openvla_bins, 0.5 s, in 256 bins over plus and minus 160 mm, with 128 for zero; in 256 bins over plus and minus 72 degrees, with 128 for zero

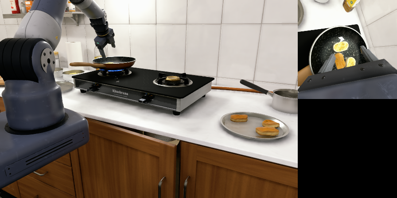R -222 -267 1277, 8 55 83, 48 -75 45, 83. Base. Camera 1242, -1 -95 -33

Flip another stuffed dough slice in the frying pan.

123 138 150 130 107 188 192 128 128 128
